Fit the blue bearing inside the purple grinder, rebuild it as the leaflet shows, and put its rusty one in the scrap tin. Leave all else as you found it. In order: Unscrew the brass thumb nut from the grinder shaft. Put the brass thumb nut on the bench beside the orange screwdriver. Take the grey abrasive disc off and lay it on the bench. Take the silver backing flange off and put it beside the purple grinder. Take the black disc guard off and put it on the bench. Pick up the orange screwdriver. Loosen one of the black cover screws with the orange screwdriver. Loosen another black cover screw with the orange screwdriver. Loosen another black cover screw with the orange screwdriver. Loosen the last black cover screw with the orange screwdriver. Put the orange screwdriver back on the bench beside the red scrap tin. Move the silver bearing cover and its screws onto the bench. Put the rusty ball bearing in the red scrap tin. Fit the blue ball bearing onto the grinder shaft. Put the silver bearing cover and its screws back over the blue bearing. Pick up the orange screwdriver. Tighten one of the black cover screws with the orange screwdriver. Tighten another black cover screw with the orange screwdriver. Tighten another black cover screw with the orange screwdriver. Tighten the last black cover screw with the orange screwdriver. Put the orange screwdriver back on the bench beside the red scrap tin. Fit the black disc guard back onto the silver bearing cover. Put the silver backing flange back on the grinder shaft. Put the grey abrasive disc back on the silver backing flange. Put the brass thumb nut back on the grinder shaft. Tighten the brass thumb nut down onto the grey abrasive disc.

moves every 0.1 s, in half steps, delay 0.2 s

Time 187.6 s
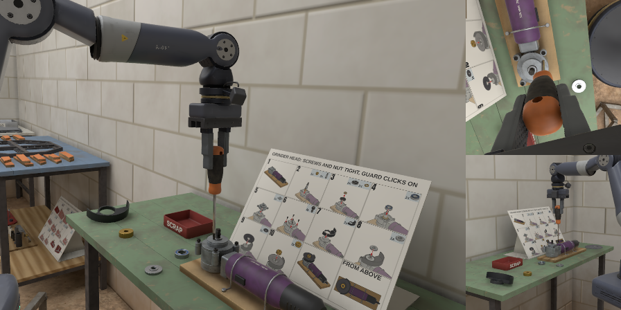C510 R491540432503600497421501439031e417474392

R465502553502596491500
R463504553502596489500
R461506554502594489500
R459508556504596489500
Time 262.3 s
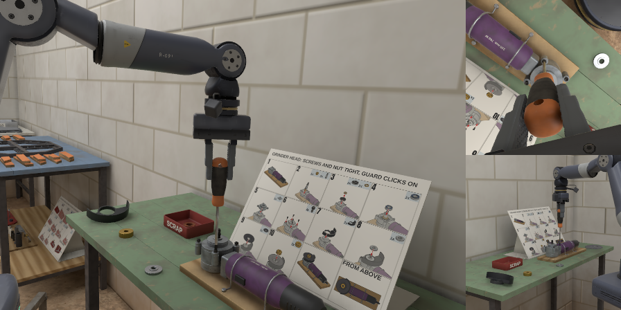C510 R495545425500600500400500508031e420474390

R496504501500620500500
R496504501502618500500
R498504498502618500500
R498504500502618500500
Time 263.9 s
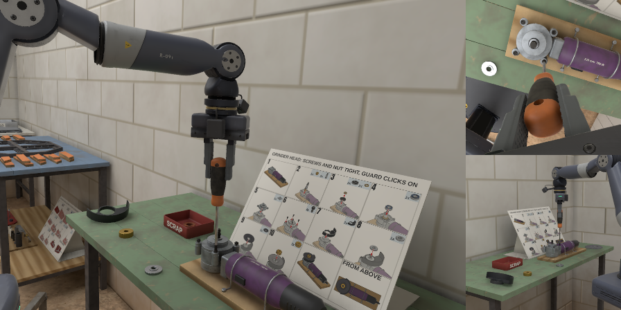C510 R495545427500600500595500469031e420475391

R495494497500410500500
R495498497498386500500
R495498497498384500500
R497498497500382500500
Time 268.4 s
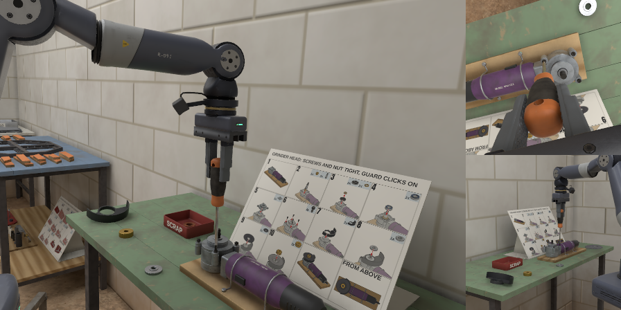C510 R494545426500600500444500583031e419474390

R498504500500592500500
R498504500500590500500
R498504498500572500500
R500504498500546502500
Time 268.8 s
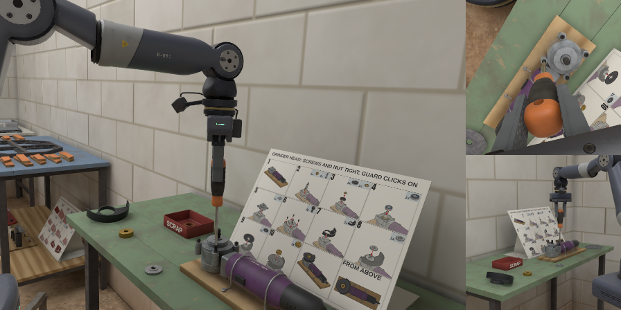C510 R494545426501600500508500600031e419474390

R500498498500488500500
hold
hold
hold
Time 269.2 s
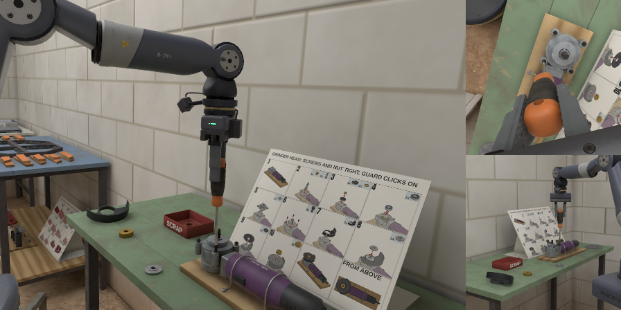C510 R494545426501600500513500599031e419474390

hold
R500490498
R500480498500494500500
R498476500500458500500
R499478504498418502500
R501470514498400500500
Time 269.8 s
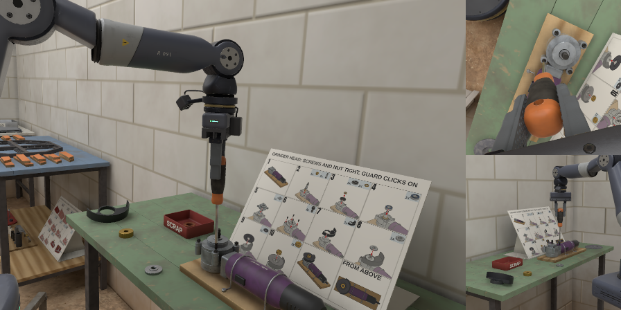C510 R494542426501600500508500600031e419474390

R503464522500400500500
R502462528500400500500
R503466532500400500500
R504480538500400500500
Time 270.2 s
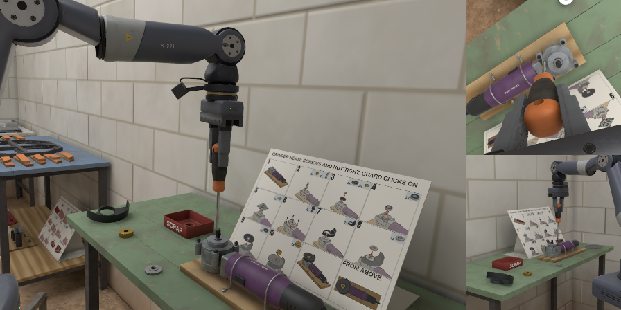C510 R495536430500600500439500579031e421475392

R504494538500400500500
R502512538498398500500
R504524536500398498500
R504534534500398500500
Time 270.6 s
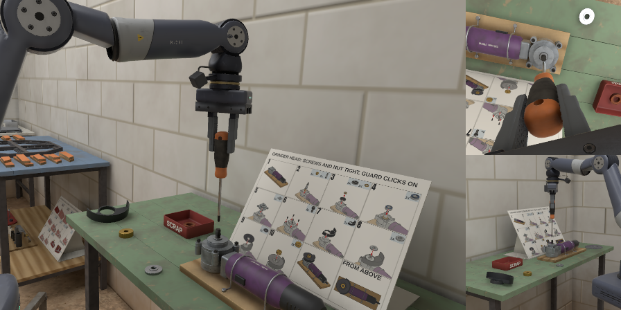C510 R496533439500600500401500514031e424478397

R503536530500400500500
R503530522500398500500
R501518512500398500500
R500508508500398500500
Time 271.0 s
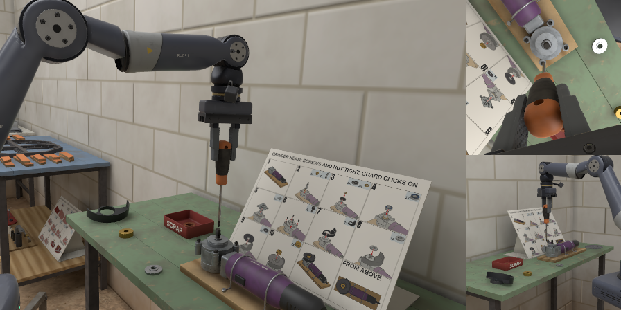C510 R497540446500600500419500442031e427481401

R499502504500406500500
R498508500500440498500
R499516496502488498500
R499512494502546500500
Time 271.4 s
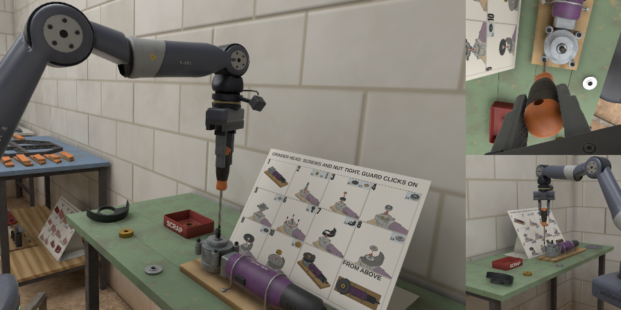C510 R497543448500600500476500403031e427482402

R499506496502594502500
R497504497502614500500
R497504497502616500500
R497504495502620500500
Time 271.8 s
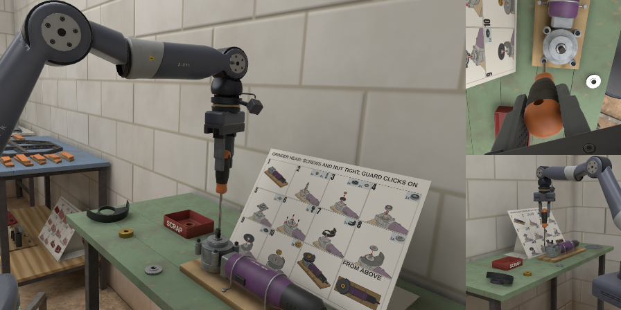C510 R497544447500600500430500428031e427481401

R497504495502622502500
R495504497502618502500
R496504499502618500500
R496504499502618500500
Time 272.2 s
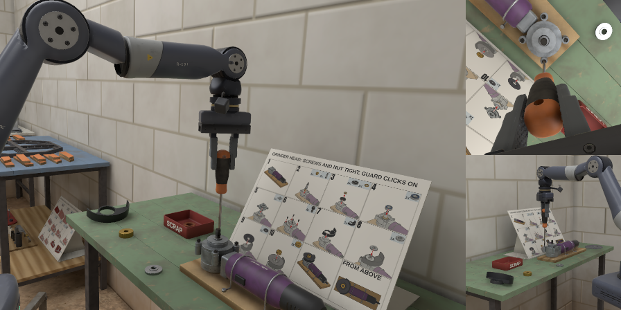C510 R496544447500600500400500509031e426481401

R496504499502618502500
R496504501502618502500
R496504501502620500500
R496504501502620500500
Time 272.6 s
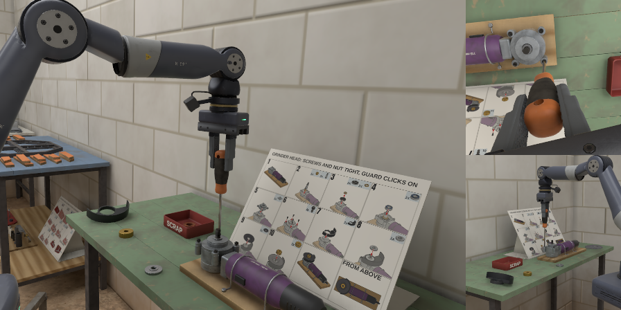C510 R496544447500600500443500582031e426480401

R498504500502620502500
R498504502502620502500
R498504502502620502500
R498504502502618500500
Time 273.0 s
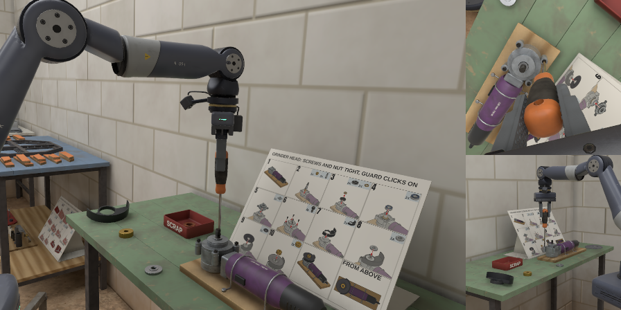C510 R495544448500600500517500599031e426480401

R500504502502620502500
R502504502502618502500
R502504502502620502500
R500504500502622500500
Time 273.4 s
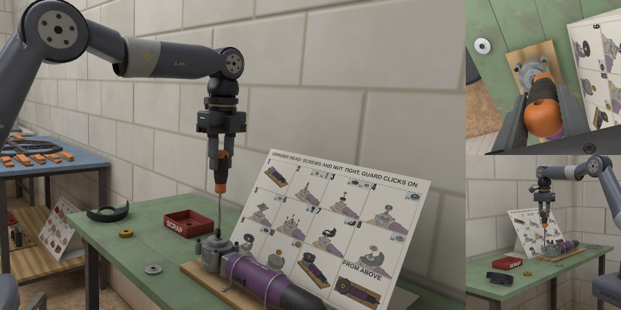C510 R496544448500600500586500551031e426481402

R500504500502612500500
R500504500502568502500
R500504498500526502500
hold
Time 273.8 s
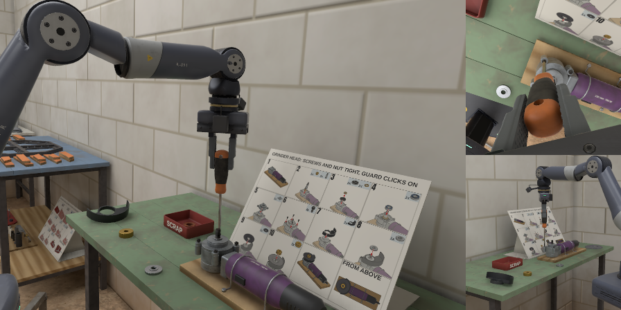C510 R496544449501600500595499469031e426481402

hold
R500496498
R500488498500492502500
R497488497500452500500
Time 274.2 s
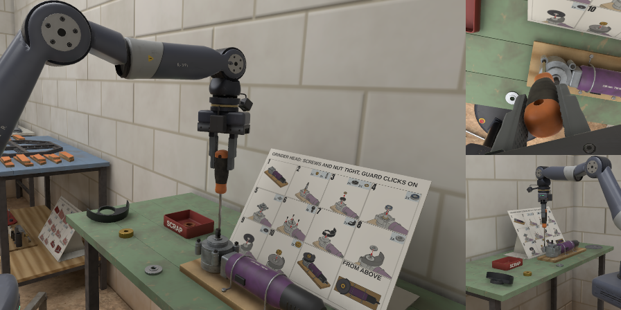C510 R496544449501600500594499466031e427481402

R495492497500408500500
R495496497500388500500
R495498497500382500500
R495498495500382500500
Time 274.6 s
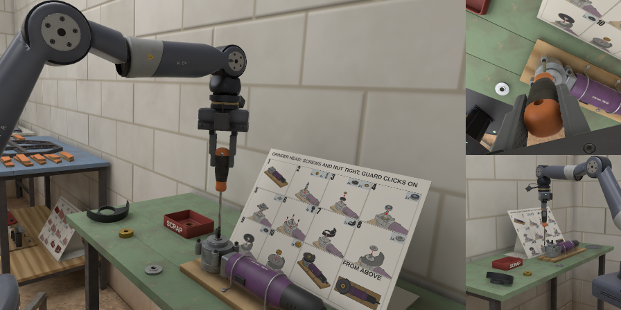C510 R496543449500600500597500523031e426481402

R497498495498384500500
R499498494498382500500
R499498494500384500500
R499498494500384500500
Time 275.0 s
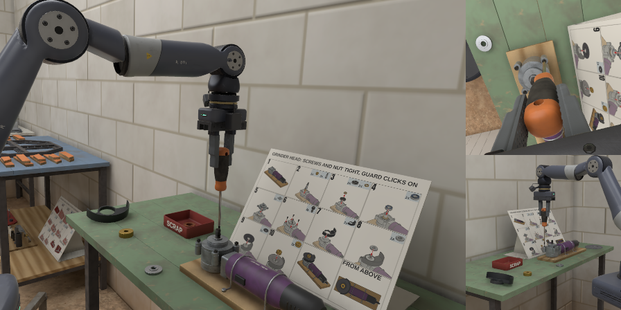C510 R495543448500600500553500585031e426481401

R499498494498382500500
R501498494498384500500
R501498494500384500500
R501498496500384500500
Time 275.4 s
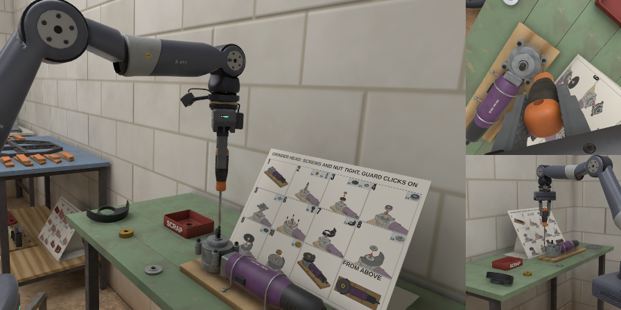C510 R495543447500600500468500595031e426481401

R502498498500384500500
R503498497498382500500
R503498497498384498500
R502498500500384498500
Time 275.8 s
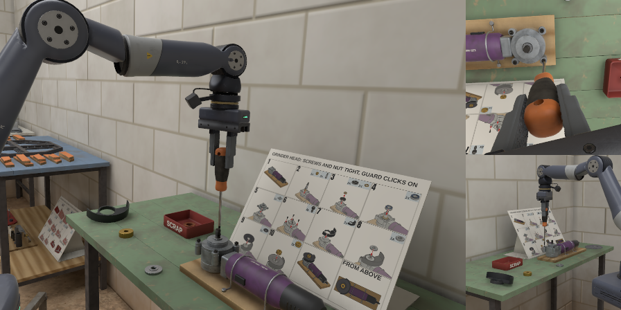C510 R496543447499600500407499536031e426481401

R500498500500382500500
R502498500500382500500
R502498500500384500500
R500498500500384500500
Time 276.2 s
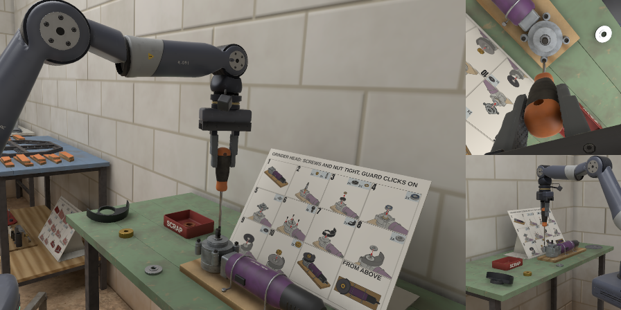C510 R497543447500600500419500442031e427481401

R498500500500390500500
R498506500500432500500
R498514498500484498500
R497510497500546500500
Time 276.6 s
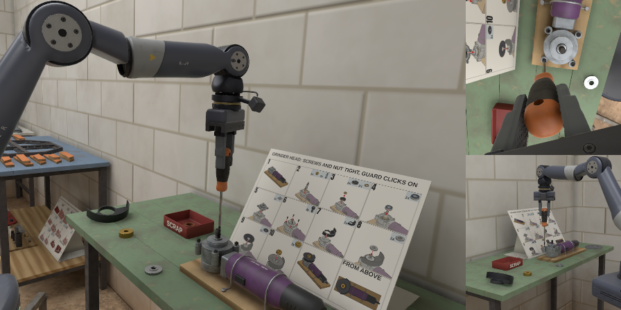C510 R497543448500600500476500403031e427482402

R499506496500594500500
R499504496502614502500
R497504495502616500500
R497504497502618500500
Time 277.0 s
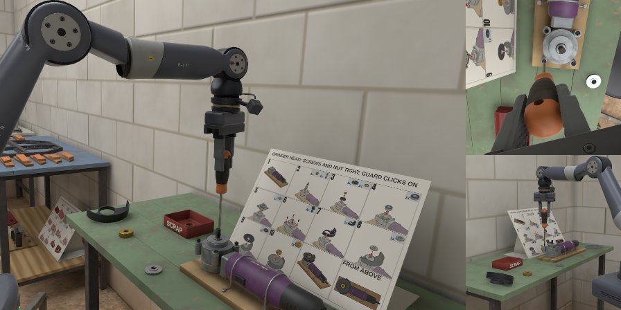C510 R497544447500600500438500422031e427481401

R497504497502620500500
R495504497502620500500
R495504497502620500500
R496504499502620502500
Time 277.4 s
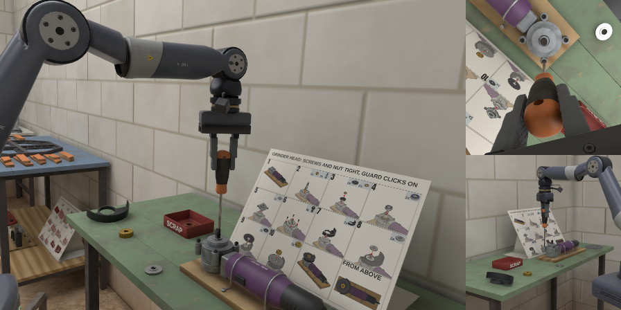C510 R496544447500600500400500497031e426481401

R498504500502618502500
R496504501502618500500
R496504501502620500500
R498504500502618500500
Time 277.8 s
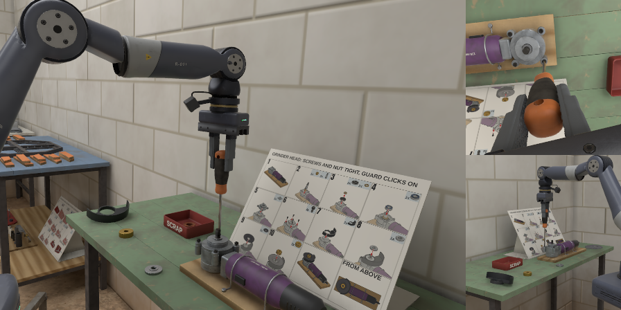C510 R496544447500600500444500583031e426480401

R498504502502620502500
R498504502502620502500
R498504502502618500500
R500504502502618500500
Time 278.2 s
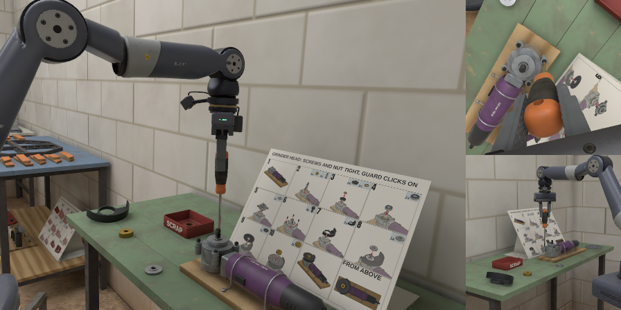C510 R495544448500600500517500599031e426481401

R502504502502618502500
R502504502502620502500
R502504500502618500500
R502504500502620500500
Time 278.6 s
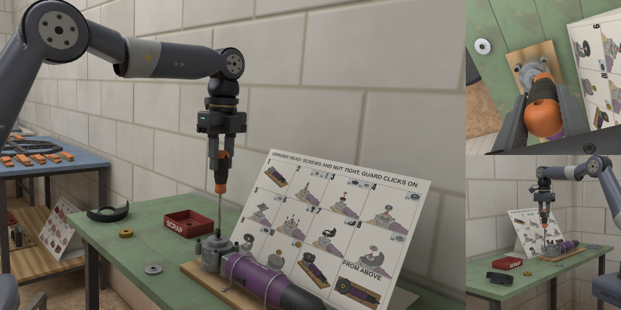C510 R496544448500600500587500550031e426481402

R502504500502612500500
R502496500500572500500
R500488498500520500500
R497486497500456500500
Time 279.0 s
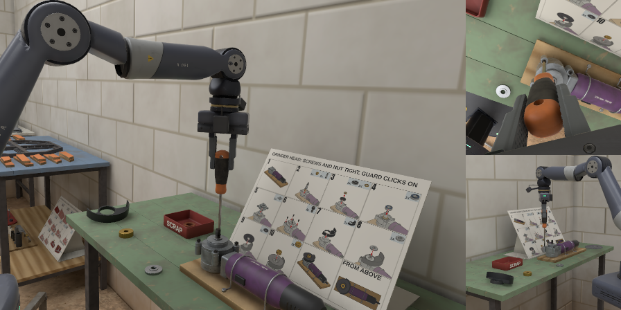C510 R496544449500600500595500468031e427482402

R495492497500408500500
R495498497500386500500
R495498497500382500500
R497498495498382500500
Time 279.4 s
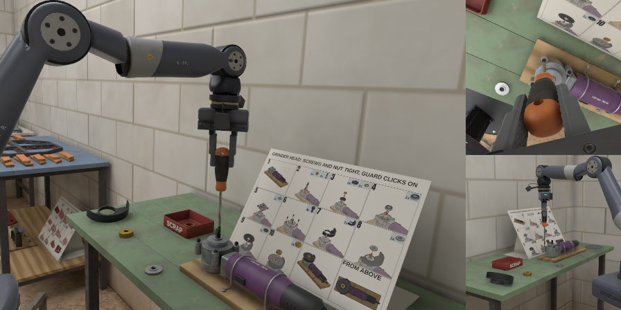C510 R496543449500600500599500512031e426481402

R497498495498384500500
R497498495498382500500
R499498494500384500500
R499498494500384500500
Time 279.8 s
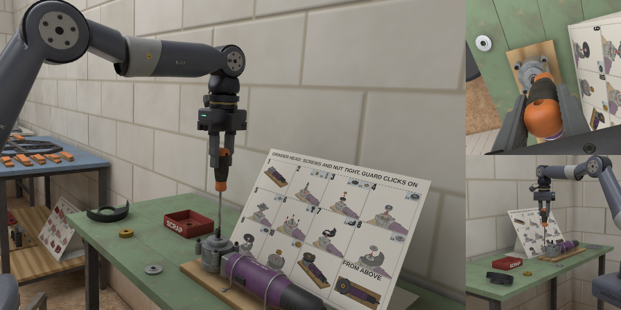C510 R495543448500600500554500584031e426481401

R499498494498382500500
R501498494498384500500
R501498496498384500500
R503498495500382500500
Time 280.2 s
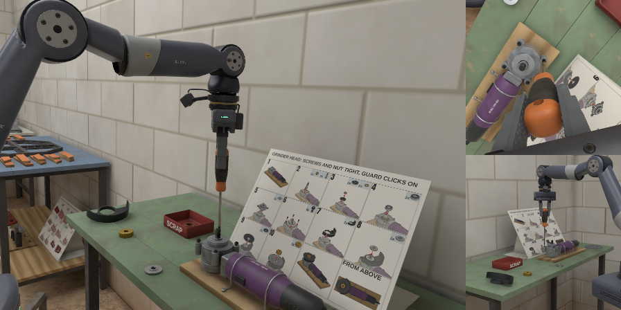C510 R495543447500600500469500595031e426480401

R501498496500384500500
R501498496500384500500
R502498498498382500500
R504498499498384500500
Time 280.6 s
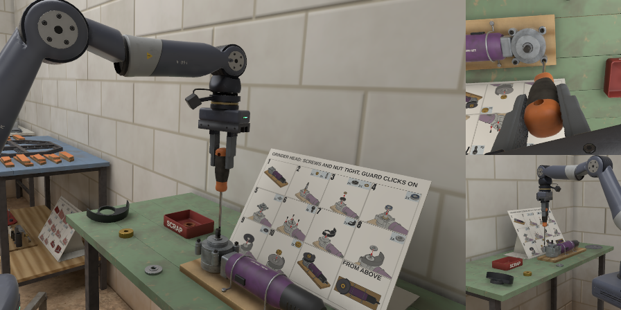C510 R496543447500600500407500536031e426481401

R502498502500384500500
R500498500500382500500
R500498500500382498500
R500498502500382498500
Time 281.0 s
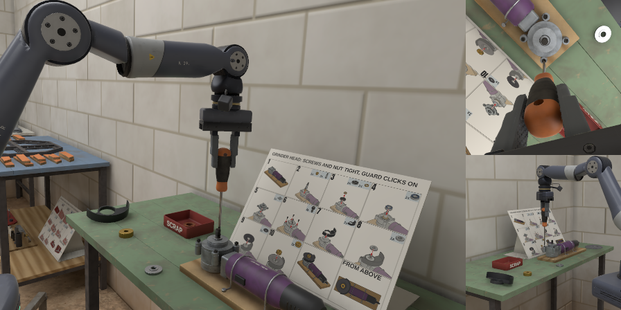C510 R497543447500600500412500452031e427481401

R500498502500392500500
R500498500500432500500
R498498498500476500500
hold
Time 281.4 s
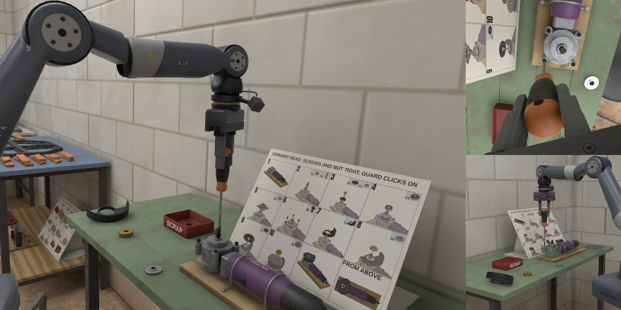C510 R497543448500600500478500403031e427482402

hold
R499506496
R499514496500508500500
R499510494500548500500
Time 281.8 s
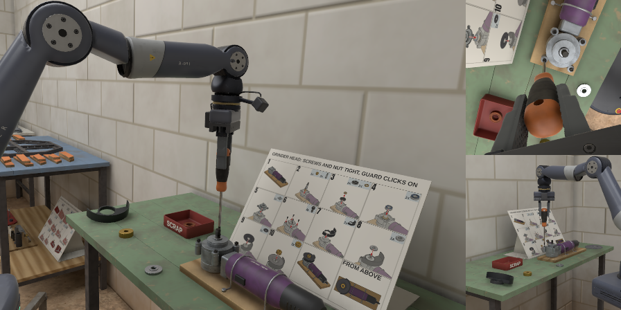C510 R497543448500600500480500402031e427482402

R499504494502592500500
R497504495502612500500
R497504497500618502500
R497504497500618502500
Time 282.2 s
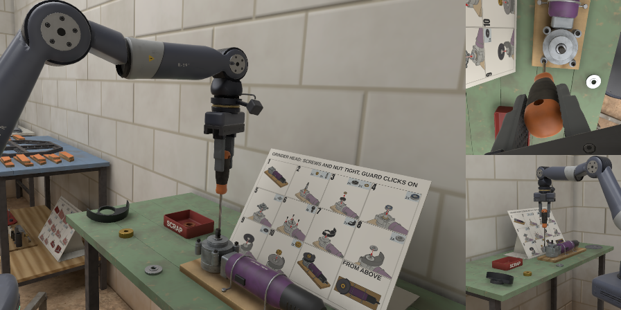C510 R497544447500600500430500428031e427481401

R495504497502620500500
R495504497502620500500
R496504499500618500500
R496504499500618502500
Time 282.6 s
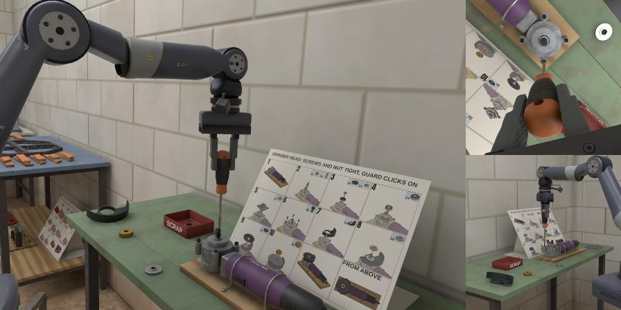C510 R496544447501600500400501498031e426481401

R496504499502618500500
R496504499502620500500
R496504501500620502500
R498504500500618502500
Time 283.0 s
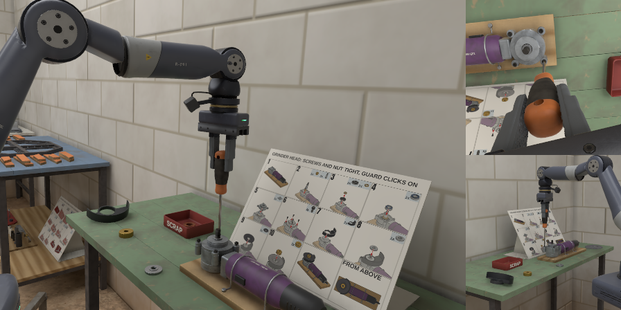C510 R496544447501600500434500575031e425480401

R498504500502616500500
R498504502502620500500
R500504502500618502500
R500504502500618502500
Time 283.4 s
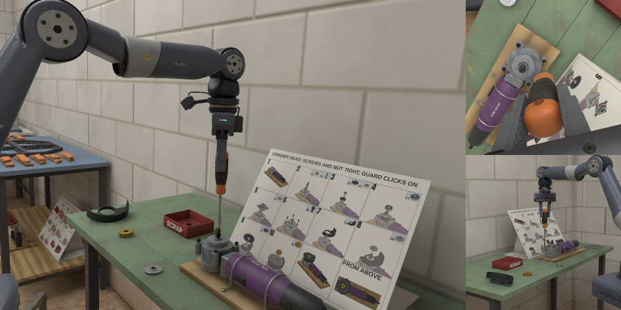C510 R495544448500600500528500596031e425480401

R500504500502620500500
R500504500502618500500
R502504500500616500500
R502504500500618502500
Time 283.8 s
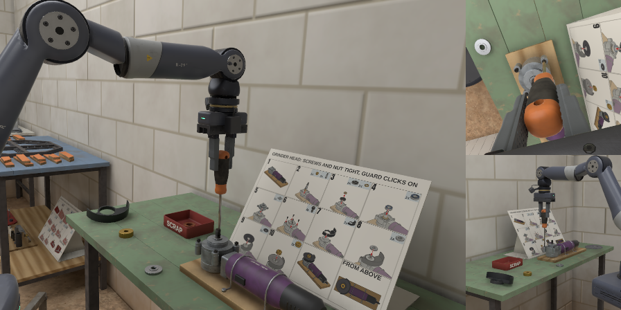C510 R496544448500600500592499540031e426481401

R502502500500612502500
R502496498500568500500
R500488498500518500500
R497486497500456500500
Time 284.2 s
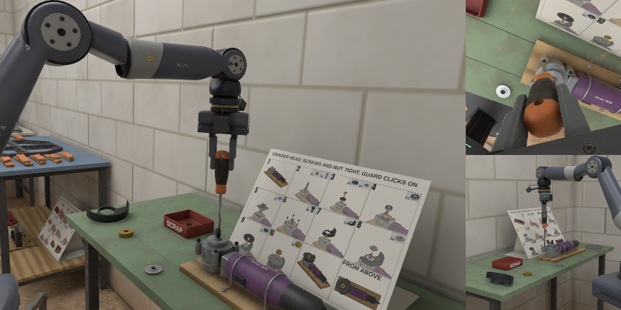C510 R496544449500600500596500472031e427482402

R495492497500408500500
R495498497500386500500
R495498497500384500500
R495498497500384500500
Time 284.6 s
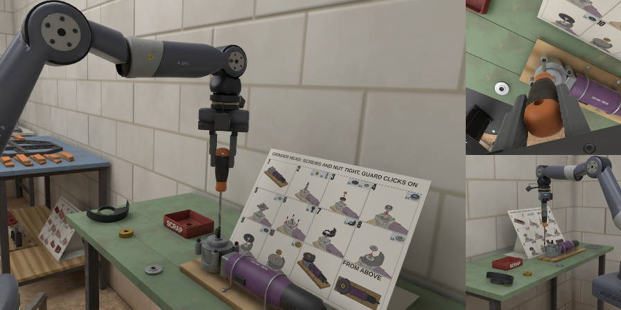C510 R496543448500600500599500513031e426481402

R497498495498382500500
R497498495498384500500
R497498495500382500500
R499498494500384500500
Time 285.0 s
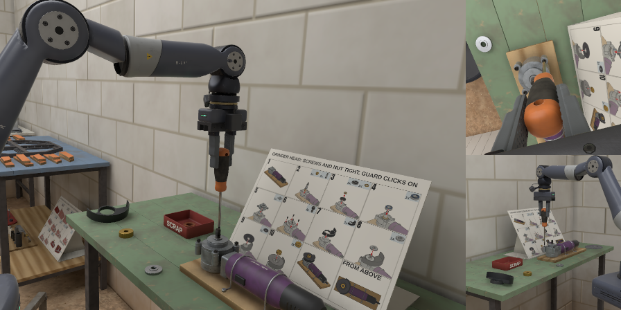C510 R495543448500600500553500585031e426481401

R501498494500382500500
R501498494498384500500
R501498494498384500500
R501498496500384500500
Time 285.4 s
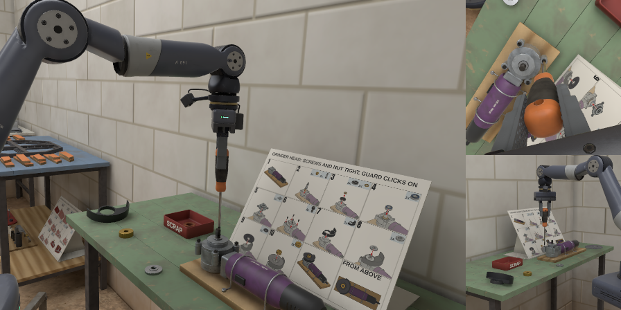C510 R496543447500600500458500591031e426481401

R502498498500384500500
R502498498500384498500
R502498498500382498500
R502498498500384500500
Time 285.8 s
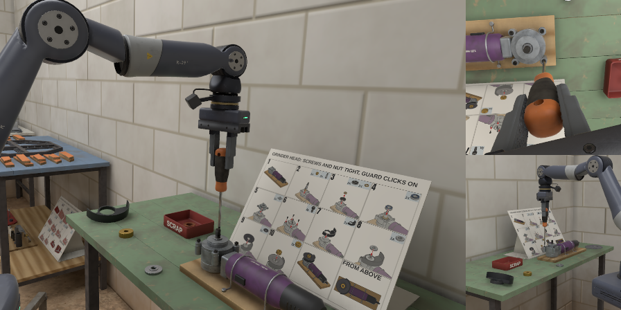C510 R496543447500600500407500536031e426481401

R502498500498384500500
R502498500498384500500
R500498502500382500500
R500498500500384500500
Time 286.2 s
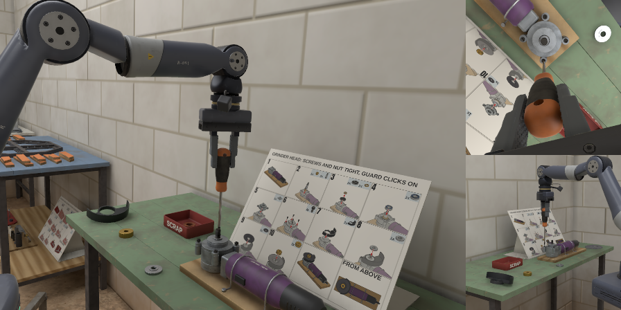C510 R497543447500600500413500451031e427481401

R500500500500390498500
R500506500500432500500
R498512498500484500500
R499510496502544500500
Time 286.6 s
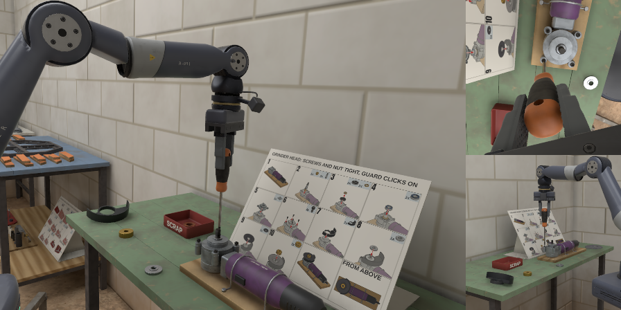C510 R497543448500600500476500403031e427482402

R497504495502592500500
R497504497502616500500
R497504497500620500500
R497504497502618502500
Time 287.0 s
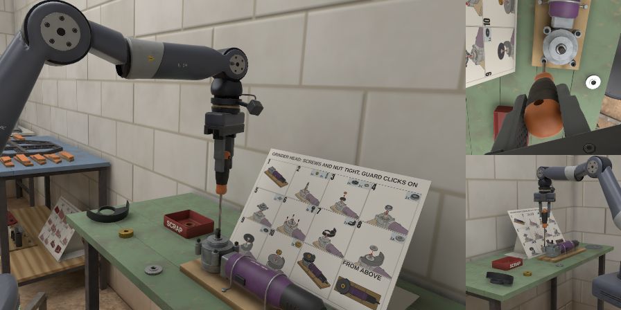C510 R497544447501600500430500429031e426481401

R497504495502618502500
R495504497502620500500
R496504499500620500500
R496504499500620500500
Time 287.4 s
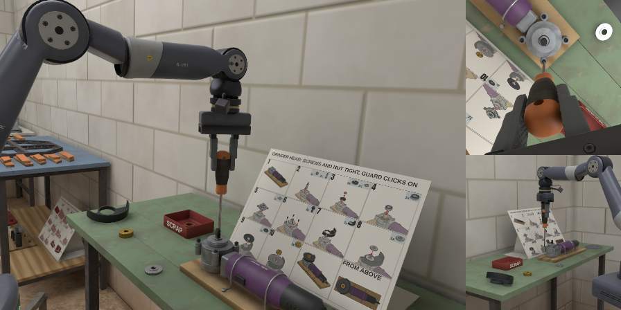C510 R496545447500600500400500497031e426481401

R496504499502618502500
R496504499502620500500
R496504501500620502500
R498504502500620502500
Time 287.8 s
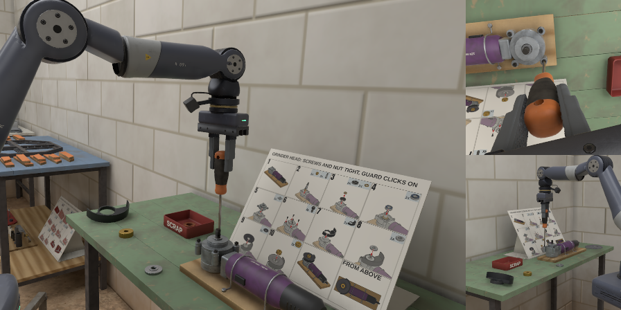C510 R496545447500600500434500575031e425480401

R498504500502618502500
R498504500502618500500
R498504502500618500500
R500504502500618502500
